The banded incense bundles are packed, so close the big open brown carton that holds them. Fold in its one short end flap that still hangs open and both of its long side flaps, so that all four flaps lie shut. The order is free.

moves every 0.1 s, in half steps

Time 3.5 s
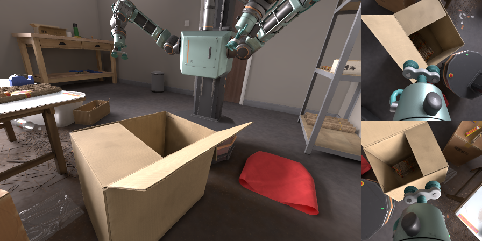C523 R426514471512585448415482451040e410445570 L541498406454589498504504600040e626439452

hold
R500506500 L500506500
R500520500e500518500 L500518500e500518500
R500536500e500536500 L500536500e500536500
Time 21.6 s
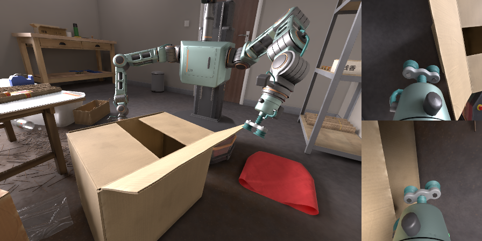C523 R415639495515581443433551554040e399527561 L551553354461590481465504594040e601475430

hold
hold
hold
R514518485500502500500 L491518491500504500500
R528534470 L484540485500506500500
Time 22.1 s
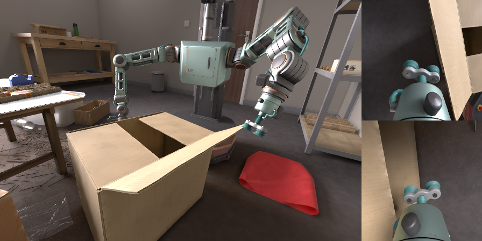C523 R416640494515581443433551554040e399528560 L550553353461590481466505594040e600476430

R540526456501502502500 L486568488
R542502452 L492578499
R536476461500502500500 L486570515
R522462476 L472554530
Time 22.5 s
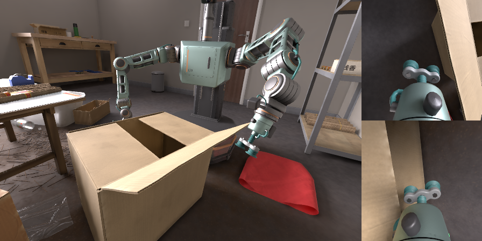C523 R424642485514581443433550555040e401531552 L548568352461590483467504594040e597485427

R497452502 L460526541
R476448528 L454500546
R460434547 L452462550
R456418552 L450434554
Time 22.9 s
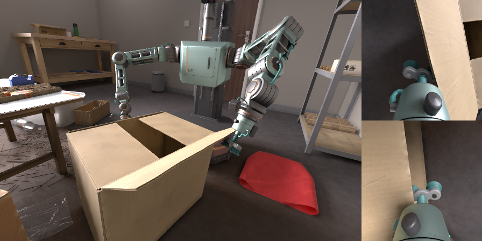C523 R420631489514581443434550555040e398522560 L539569362461590482467504594040e597481428

R459406549 L443422558
R466400542 L439432562e483438525
R475394530e498446596 L433446568e476446522
R483388517 L430458573
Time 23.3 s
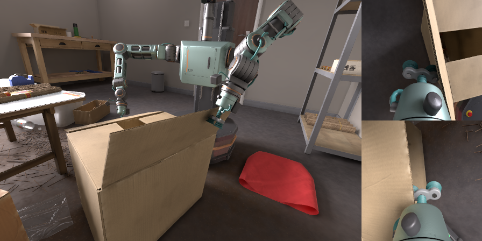C523 R413610498514581443434550555040e396509580 L526555375461590482467505594040e594469432

R494386505 L426468576499500498500
R504386492 L426476576498500497500
R516388481 L425492577496500495500
R525390470 L425508577495500496500
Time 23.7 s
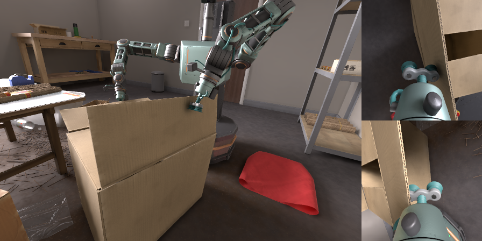C523 R413587497514581443434550555040e397501592 L511550390463591480467507594040e586462436

R536396457 L426528576495500496500
R543404447 L432544569495500496500
R551414438501500502500 L437560563495500496500
R555422433502500503500 L443574558495500496500
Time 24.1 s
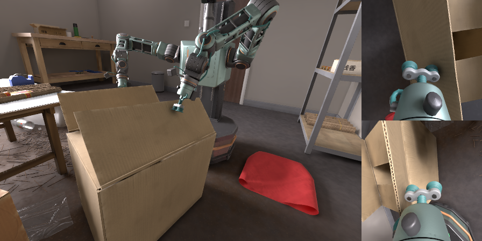C523 R422567487513581443433550555040e398491584 L496559405465591476467512594040e572464438

R559430428505500506500 L454586548494500495500
R560442427506500508500e521438396 L462588540492500496500
R554462439505500506500e514478413 L477570526
R542482452504500505500e496546434 L488546514497500500500
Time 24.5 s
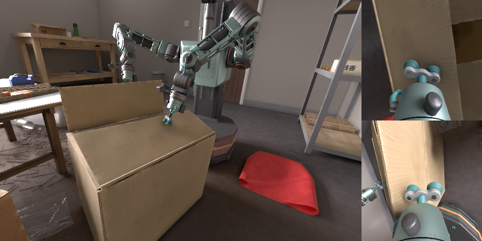C523 R433555473509584446431544557040e401480565 L488575414468591472468517593040e558473438

R535492460504500505500e483596446 L493530507499500498500
R530494463504500505500e490614438 L495530506499500498500
R534496455504500505500e504624420 L496532505499500498500
R546504444505500506500e525634395 L498530501e490514500
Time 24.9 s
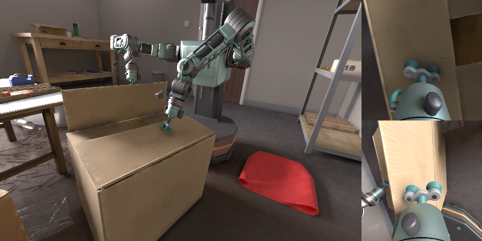C523 R441554465506586449429540558040e399501551 L487582415469591472468518593040e555478437

R555518436505500506500e544616384 L500530500e490520497
R559534428506500508500e555570389 L502526499
R562550425505500511500e559534398 L500520500
R561566431507502513500e564520404 L500516500
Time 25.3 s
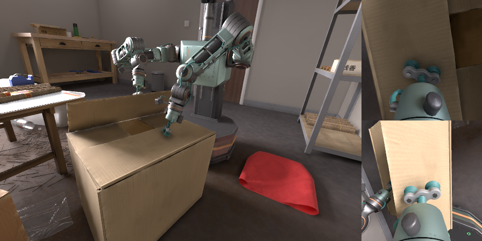C523 R452561451502588453427533560040e409518529 L487587415469591472468518593040e553481437

R555578440507502513500e559510421 L500514500
R544582451507500513500e549490438 L504488499
R530582463505500511500e541480451 L508454497
R515570479503500508500e526494471 L514428492
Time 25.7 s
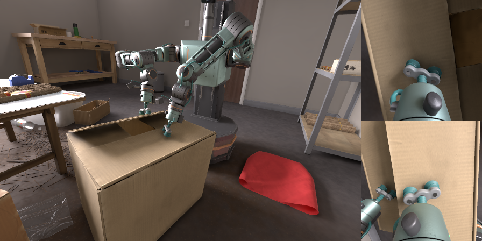C523 R461578441494591458426524562040e420518515 L488585415469591471468518593040e554479437

R504554492e510510490 L522420489
R499538498 L531416485
R499526498 L539416479
R499518498 L541418478
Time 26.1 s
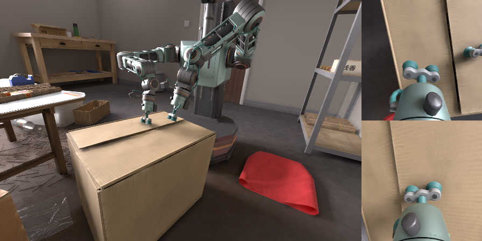C523 R462587439493591459425523563040e421521513 L494568411469591471468518593040e564467438

R500516500 L539426479
R498512501 L525452487
L511482495
R498504501
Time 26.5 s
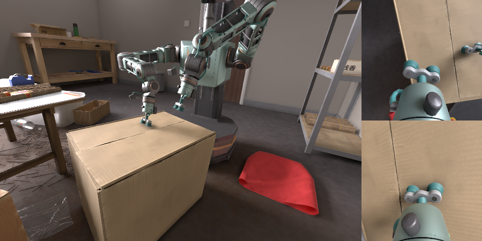C523 R462589439493591459425523562040e421522513 L499557409469591472468518593040e572460440

hold
R501498502 L500498500
R498478504 L505488496
R496452508 L513478493
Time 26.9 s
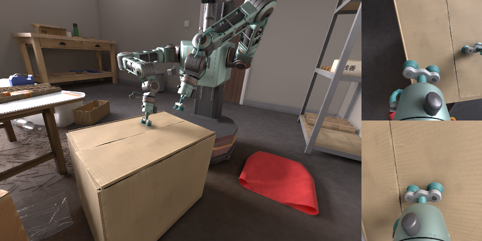C523 R462588440493591459425523563040e421521513 L499557408469591472468518593040e572460440

R492430516e485488513 L511480495
R488422524e487516517
R482440523500498500500e485522521 L500498500
R487468512
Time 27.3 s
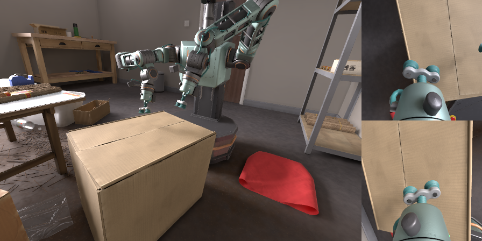C523 R459574444493591458425523562040e418521517 L501554408469591472468518593040e574458441

R495488504500500500500
R500500500 L500502500
hold
hold
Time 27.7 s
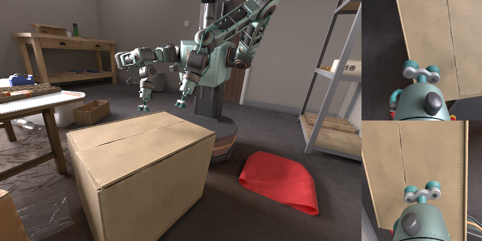C523 R459572444494591458425523562040e418521517 L501554408469591472468518593040e574458441

R493472510502490506500e489466505
R484444519502480513500e483430510
R477422526503472518500e480396517
R476420528506470518500e484388522
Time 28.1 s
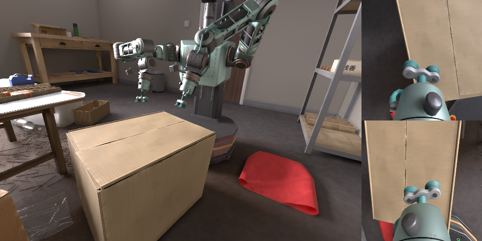C523 R456563448492590458416516552040e415508519 L501554408469591472468518593040e574458440

R477428526505474516500e489400525
R482444520504480512500e493422525
R491468511502488506500
hold
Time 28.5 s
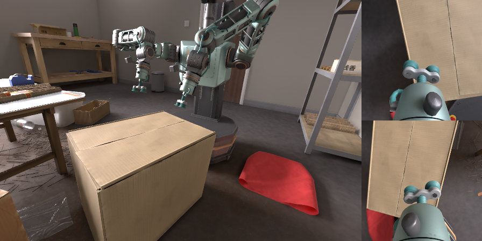C523 R452551452489591459408507539040e413492524 L501554408469591472468518593040e574458441

hold
hold
hold
hold
